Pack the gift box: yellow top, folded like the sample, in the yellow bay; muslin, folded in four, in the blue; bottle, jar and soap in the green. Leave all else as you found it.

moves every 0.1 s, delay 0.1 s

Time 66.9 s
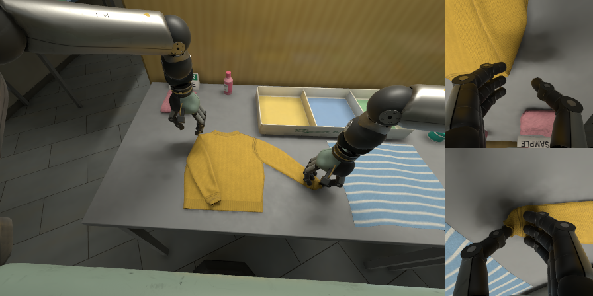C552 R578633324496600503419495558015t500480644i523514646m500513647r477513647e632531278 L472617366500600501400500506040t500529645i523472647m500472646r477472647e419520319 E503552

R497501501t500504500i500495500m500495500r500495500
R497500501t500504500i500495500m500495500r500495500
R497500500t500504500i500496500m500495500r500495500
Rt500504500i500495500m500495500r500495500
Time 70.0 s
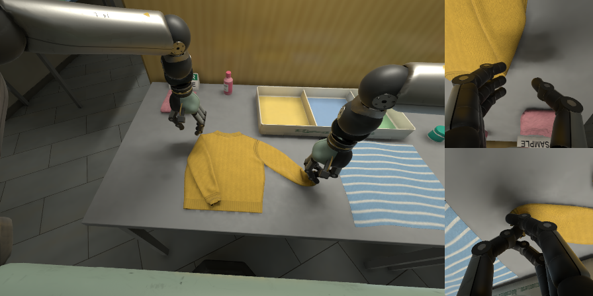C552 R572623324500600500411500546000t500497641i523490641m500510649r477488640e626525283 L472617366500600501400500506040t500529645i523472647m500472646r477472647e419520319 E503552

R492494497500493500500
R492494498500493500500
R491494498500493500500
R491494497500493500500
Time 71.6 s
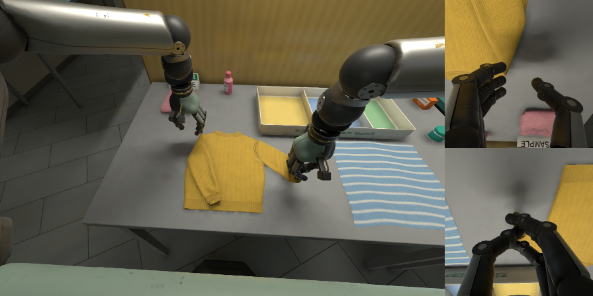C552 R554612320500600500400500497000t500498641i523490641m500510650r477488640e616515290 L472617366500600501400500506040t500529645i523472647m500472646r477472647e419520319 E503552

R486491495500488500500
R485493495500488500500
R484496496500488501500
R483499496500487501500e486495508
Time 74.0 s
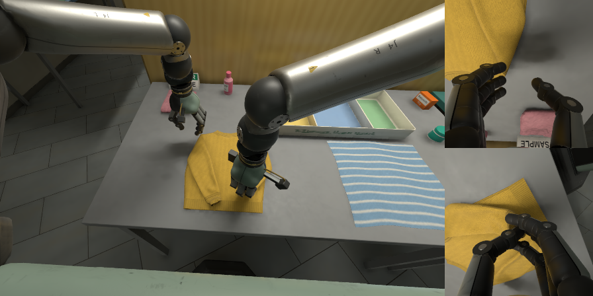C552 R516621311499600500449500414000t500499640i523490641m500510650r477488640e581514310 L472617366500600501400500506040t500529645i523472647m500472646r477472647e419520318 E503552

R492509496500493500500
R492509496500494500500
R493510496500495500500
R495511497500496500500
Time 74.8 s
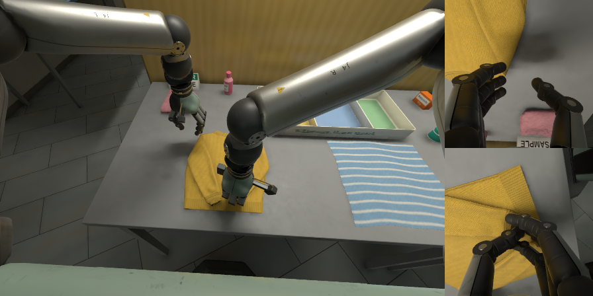C552 R511630309500600499461499408000t500500640i523490641m500511650r477488640e574519314 L472617366500600501400500506040t500529645i523472647m500472646r477472647e420520318 E503552

hold
hold
hold
R501499499
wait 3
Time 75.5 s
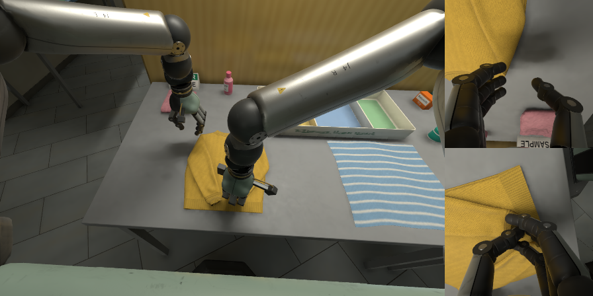C552 R511630309500600500461499408000t500500640i523490641m500511650r477488640e574519314 L472617366500600501400500506040t500529645i523472647m500472646r477472647e419520318 E503552

R499499499
R497499497
R496499496500501500500
R495500496
R494500495501502500500e492498501
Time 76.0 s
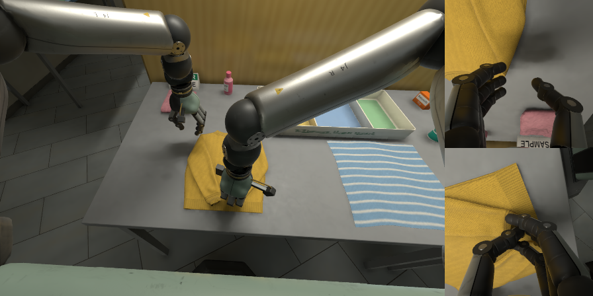C552 R509630308500600499460499408000t500500640i523490641m500511650r477488640e573520314 L472617366500600501400500506040t500529645i523472647m500472646r477472647e419520318 E503552

R495499495
R496499496
R497499497500501500500
R498499498
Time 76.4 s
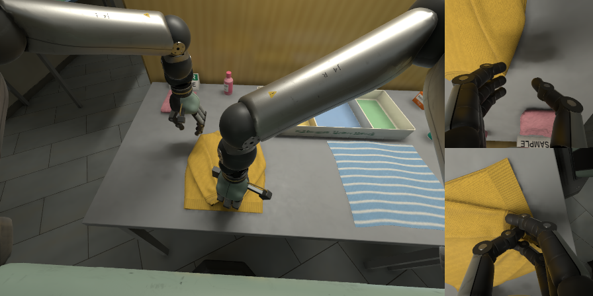C552 R507630307500600500458500409000t500500640i523490641m500511650r477488640e570519314 L472617366500600501400500506040t500529645i523472647m500472646r477472647e420520319 E503552

hold
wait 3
Rt500509494i500503501m500480491r500504501
Rt500495500i500516504m500494495r500516504
Rt500478504i500526505m500512498r500528506
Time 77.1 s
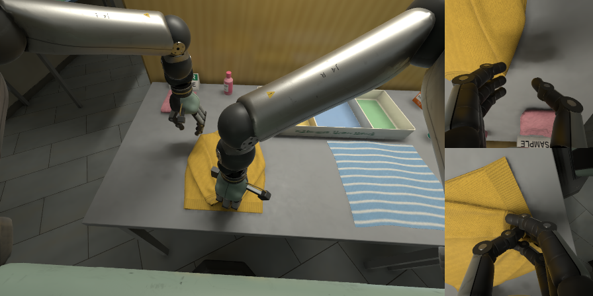C552 R507630307500600500458500409000t500499640i523492641m500511650r477490641e570519314 L472617366500600501400500506040t500529645i523472647m500472646r477472647e419520318 E503552

Rt500473505i500528505m500512498r500530505
Rt500473505m500516498
Rt500485502i500515501r500516501
Rt500494500m500506499
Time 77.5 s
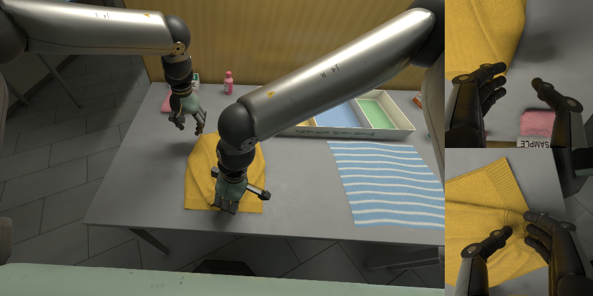C552 R507630307500600500458500409031t500475645i523520647m500523647r477520646e570519314 L472617366500600501400500506040t500529645i523472647m500472646r477472647e419520318 E503552

Rm500502500
hold
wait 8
R501498499
R501497499
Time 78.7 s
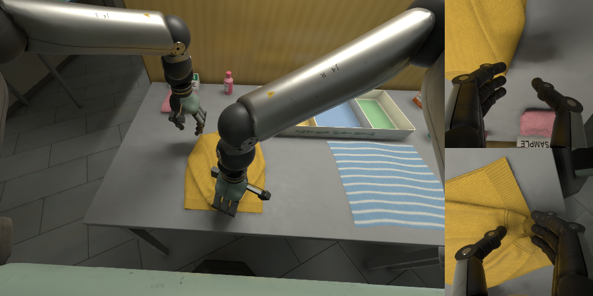C552 R507630307500600500458500409038t500472644i523527647m500527646r477527647e570519314 L472617366500600501400500506040t500529645i523472647m500472646r477472647e419520318 E503552

R500497499
R500497499
R500497499
hold
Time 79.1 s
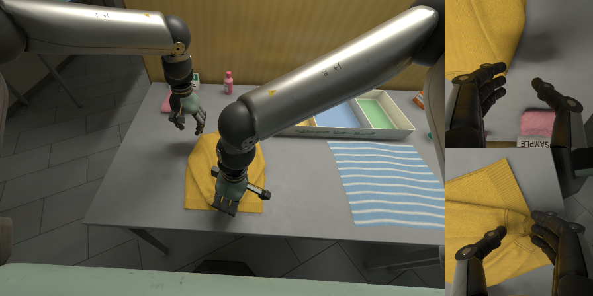C552 R507629307500600500458500409038t500472644i523527647m500527646r477527647e570518314 L472617366500600501400500506040t500529645i523472647m500472646r477472647e420520318 E503552

hold
hold
R499489499500502500500
R498480499500504499500
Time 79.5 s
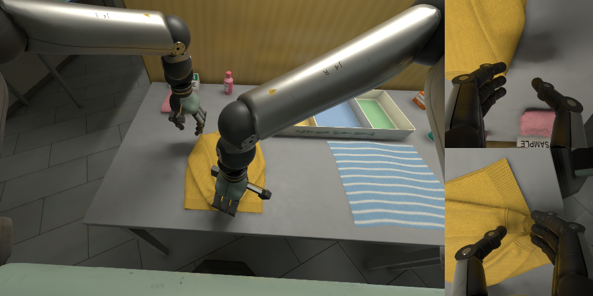C552 R507627307500600500457500410038t500472644i523527647m500527646r477527647e570517314 L472617366500600501400500506040t500529645i523472647m500472646r477472647e419520318 E503552

R497479499500505499500
R496483499500505500500
R494488499500508500500
R491492499500510500500
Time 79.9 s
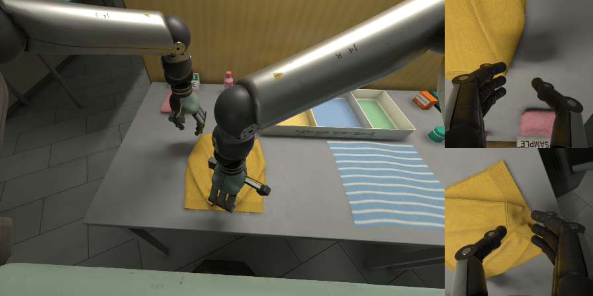C552 R505619307500600500449500414038t500472644i523527647m500527646r477527647e570513312 L472617366500600501400500506040t500529645i523472647m500472646r477472647e419520319 E503552

R489496499500512500500
R487499499500513500500
R486500498500514500500
R486500498500515500500e485502501
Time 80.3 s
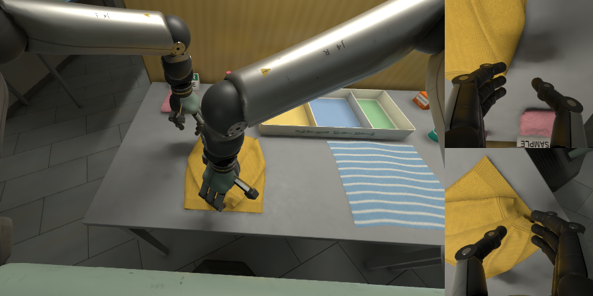C552 R499619306500600500433500426038t500472644i523527647m500527646r477527647e565514313 L472617366500600501400500506040t500529645i523472647m500472646r477472647e420520318 E503552

R485500498500515500500
R484500498500516500500
R484500498500517500500
R484500498501517500500
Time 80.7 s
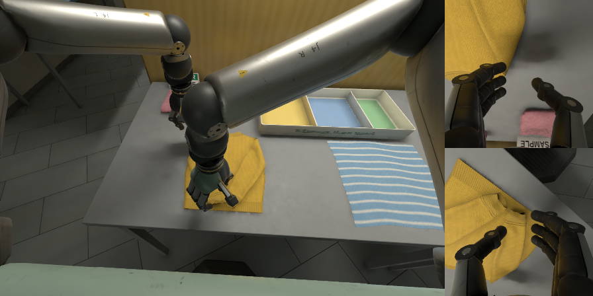C552 R492619306500600500417500444038t500472644i523527647m500527646r477527647e559515314 L472617366500600501400500506040t500529645i523472647m500472646r477472647e420520318 E503552

R484500498501516500500
R483500498500516500500
R484500498500516500500
R486500498500515500500
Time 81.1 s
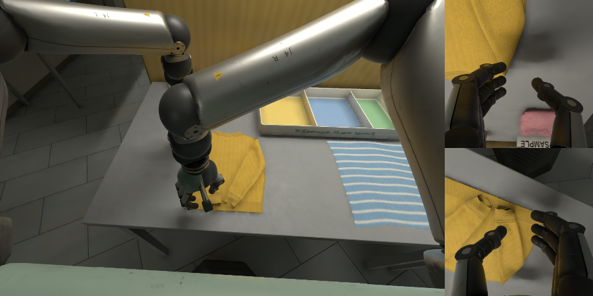C552 R485619306501600500406501466038t500472644i523527647m500527646r477527647e552518314 L472617366500600501400500506040t500529645i523472647m500472646r477472647e420520318 E503552

R487500498500514500500
R487500498500513500500
R488500499501512500500
R490500499501511500500
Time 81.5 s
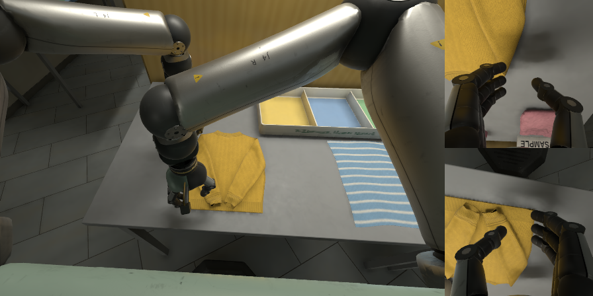C552 R479619306501600500401501486038t500472644i523527647m500527646r477527647e546520314 L472617366500600501400500506040t500529645i523472647m500472646r477472647e420520318 E503552

R491500498500510501500
R491500498500510501500
R492500499500509500500e491500498
R493499499500508500500e492499498
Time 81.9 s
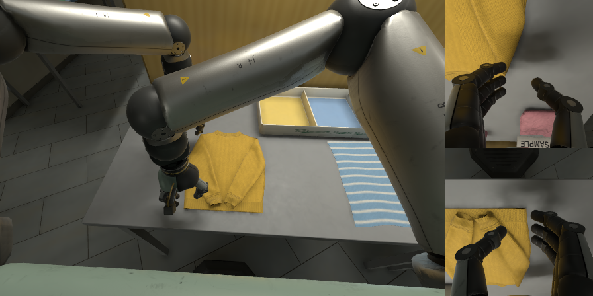C552 R475620305500600500400500501038t500472644i523527647m500527646r477527647e542521314 L472617366500600501400500506040t500529645i523472647m500472646r477472647e420520318 E503552

R496499498e495501499
Re501502501
hold
hold
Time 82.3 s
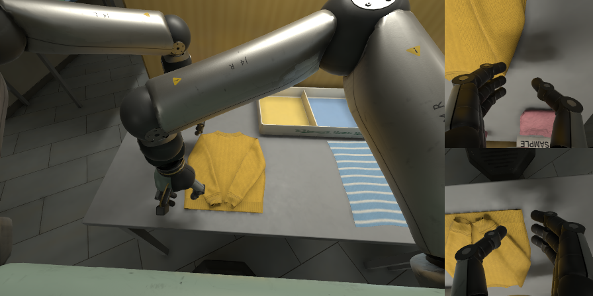C552 R474620305500600500400500505038t500472644i523527647m500527646r477527647e542521314 L472617366500600501400500506040t500529645i523472647m500472646r477472647e420520318 E503552

hold
hold
R500502501 L503502498500500499500
R499505502 L506505498499500498500
R498507503501501500500 L508508497499500497500
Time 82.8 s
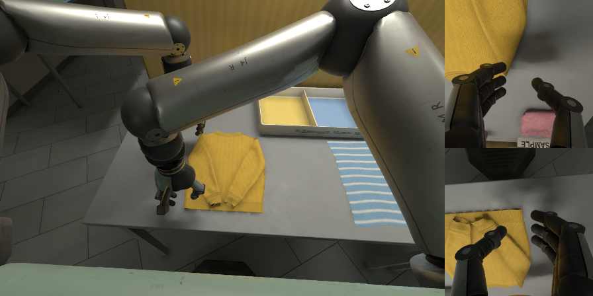C552 R473621306500600500400500505038t500472644i523527647m500527646r477527647e541522314 L473618366502600500400502506040t500529645i523472647m500472646r477472647e420521319 E503552

R498508504 L509510497500500497500
R498509503 L508511497500500496500
R499511501 L508512497499500496500
R499512501 L507514497499500497500
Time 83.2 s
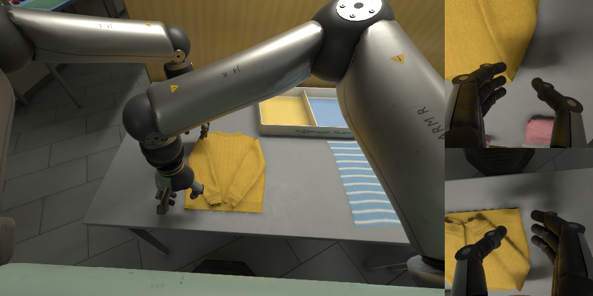C552 R472625307500600500400500506038t500472644i523527647m500527646r477527647e539525314 L477623365507600499400507505040t500529645i523472647m500472646r477472647e418525320 E503552

R499511502 L507514498
R500510501 L505514498
R501510499 L503513498
R501509499 L501511499
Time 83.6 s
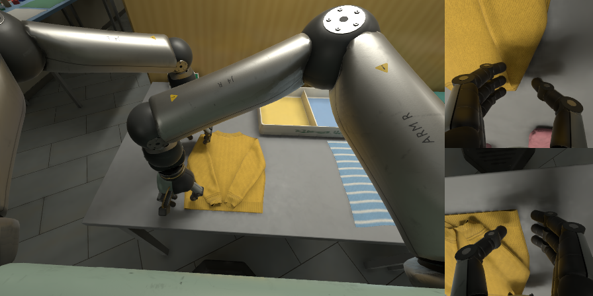C552 R472630308501600500400500506038t500472644i523527647m500527646r477527647e538528315 L479630365508600499401508506040t500529645i523472647m500472646r477472647e419530321 E503552

R500507499 L500509499
hold
R501500499
L501499499
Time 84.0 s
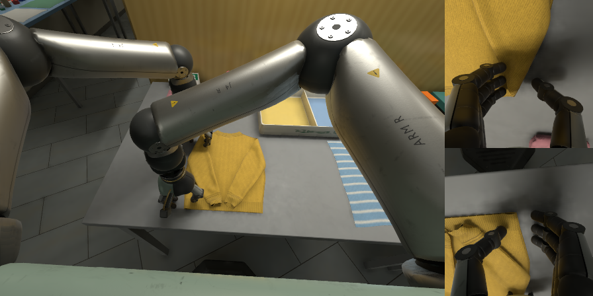C552 R472632308500600500400500506038t500472644i523527647m500527646r477527647e538530315 L479632365509600499401509506040t500529645i523472647m500472646r477472647e419531322 E503552

hold
hold
hold
L501499499
L502499498
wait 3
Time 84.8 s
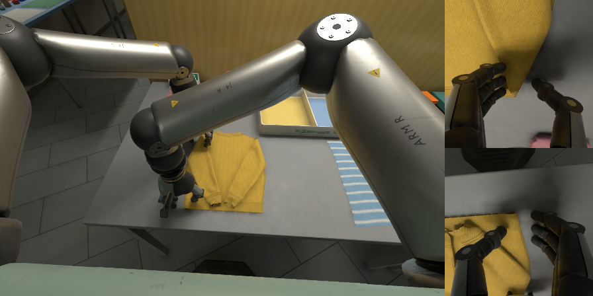C552 R472632308500600500400500506038t500472644i523527647m500527646r477527647e538530315 L479632365508600499401509506040t500529645i523472647m500472646r477472647e420531322 E503552

hold
R501500499 L501500499
R501501499
R501501499 L501501499
R501501499 L501501499
R501501499 L501501499
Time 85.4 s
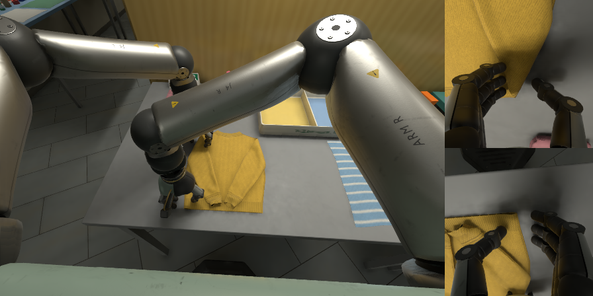C552 R472633308500600500400500506038t500472644i523527647m500527646r477527647e538530315 L479633365508600499401509506040t500529645i523472647m500472646r477472647e420532322 E503552

R501501499
R501501499 L501501499
hold
Rt500499501
hold
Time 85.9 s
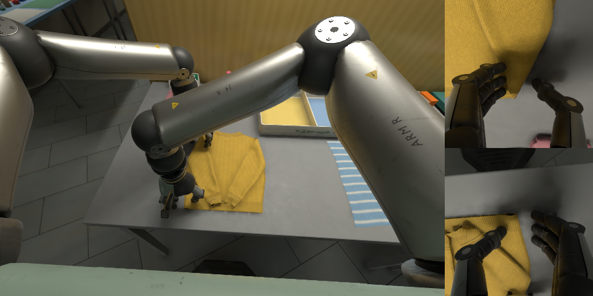C552 R472633308501600501400500506037t500472645i523527647m500527646r477527647e538530316 L479633365508600499400508505039t500529645i523472647m500472646r477472647e420532322 E503552

hold
Lt500501501
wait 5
Lt500500501i500501500
Rt500504500i500496500m500497500r500496500 Lt500496500i500504500m500504500r500504500
R502501499t500505500i500495500m500495500r500495500 L503501499t500495500i500505500m500505500r500505500
R504500499t500505500i500495500r500495500 L504500499t500494500i500505500m500505500r500505500
R504500499t500505500i500495500m500495500r500495500 L504500498t500494500i500505500m500505500r500505500
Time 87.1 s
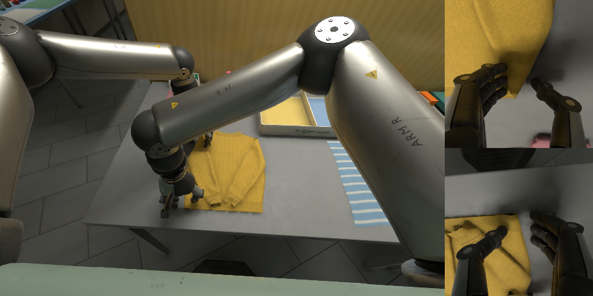C552 R472633309501600501400501506032t500474645i523523647m500524646r477523647e538530316 L479633365508600499400508505034t500527645i523476647m500476646r477476647e421532322 E503552

R503501499t500505500i500495500m500496500r500495500 L504500498t500494500i500505500m500505500r500505500
R503500499t500505500i500495500m500496500r500495500 L504500498t500494500i500505500m500505500r500505500
R504500499i500495500m500496500r500495500 L504499499t500495500i500505500m500505500r500505500
R504500499t500504500i500495500m500496500r500495500 L504500499t500495500i500505500m500505500r500505500
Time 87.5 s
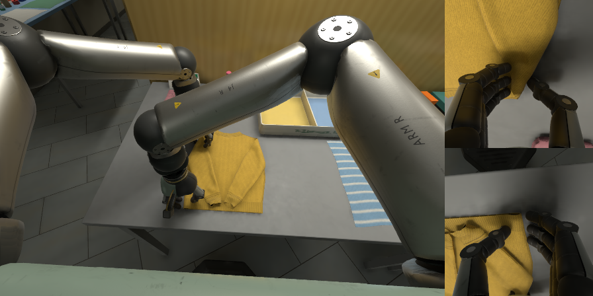C552 R473633308501600500400501506022t500480645i523518647m500519646r477518647e539530316 L481633365508600499401508506022t500520645i523481647m500481647r477481647e421532322 E503552

R504500499t500504500i500495500m500496500r500495500 L503500499t500495500i500505500m500505500r500505500
R503501499t500504500i500495500m500495500r500495500 L503500499t500495500i500505500m500505500r500505500
R503501499t500504500i500495500r500495500 L503500499t500495500i500505500m500505500r500505500
R503500499t500504501i500495500m500495500r500495500 L503500499t500495500i500506500m500505500r500505500
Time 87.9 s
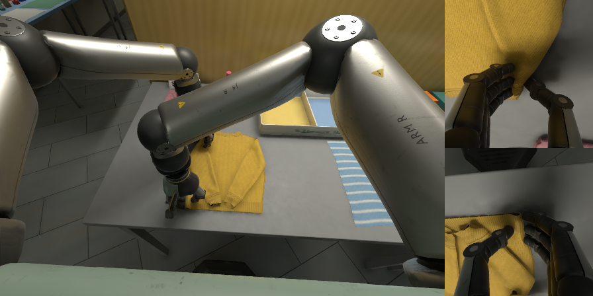C552 R475633308501600500400501506012t500484644i523512647m500514646r477512647e540530316 L482633365508600499401509506011t500515645i523487647m500487647r477487647e422532323 E503552

R503500499i500495500m500495500r500495500 L503500499t500495500i500506500m500505500r500505500
R503501499t500504501i500495500m500495500r500495500 L503500499t500494500i500506500m500505500r500505500
R503501499t500505500i500495500m500495500r500494500 L503500499t500494500i500506500m500506500r500505500
Rt500505500i500495500m500495500r500494500 Lt500494500i500506500m500506500r500505500
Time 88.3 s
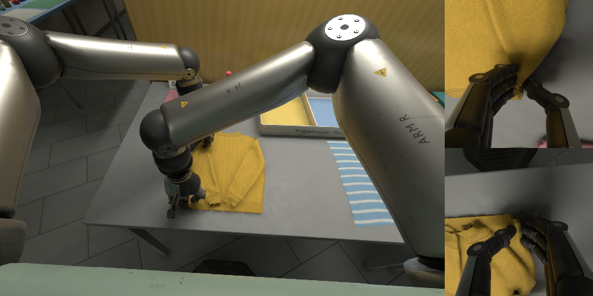C552 R476633308501600501400500506003t500488645i523506647m500509647r477507647e541530316 L483633365509600499401509506003t500511646i523492647m500491647r477493647e423532323 E503552

Rt500505500i500494500m500495500r500494500 Lt500493499i500506500m500508499r500505500
Rt500501500m500494500 Lt500496498i500502499m500505498r500501499
R501501499m500493499 Lt500486493i500507497m500511495r500506497
R501501499t500508497i500496498m500494497r500495498 Lt500476487i500511494m500516493r500510495
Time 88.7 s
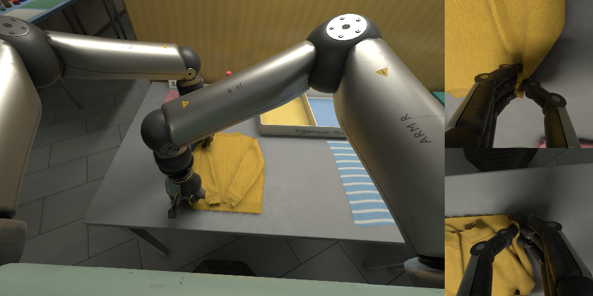C552 R476633308500600501400500506000t500490646i523501647m500508648r477502647e541530316 L483633365509600499401509505001t500510647i523497647m500491649r477497646e423532323 E503552

R501501499t500518492i500492496m500489495r500491496 Lt500471483i500514493m500519491r500513494
Rt500526486i500489494m500485492r500487493 Lt500473484i500510495r500509496
Rt500526485i500490495m500483492 Lm500521491
hold
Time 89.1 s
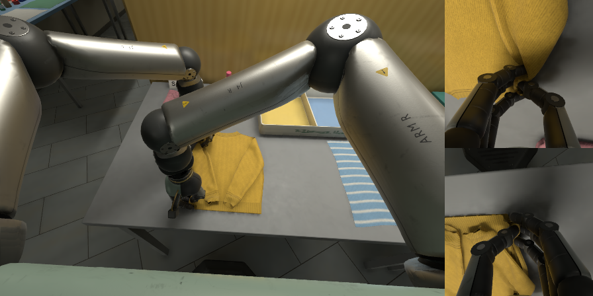C552 R476633308501600501400500506000t500493645i523493643m500510648r477494644e541530316 L483633365509600499401509506000t500506645i523505643m500488649r477507642e423532323 E503552

Ri500497498
hold
hold
R501499499 L500499499
R501497499 L500497499501500501500
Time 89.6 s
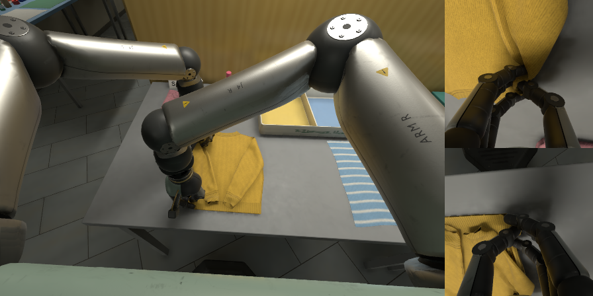C552 R476633308500600501400500505000t500494645i523488640m500511648r477493643e542530316 L483633365509600499401509506000t500505645i523505643m500488649r477507642e423532323 E503552

R501495499 L501495500501500502500
R501493498m500479491 L502494500501500503500
R502492498t500519488 L502493499501500503500
R502491498 L502492499501500503500
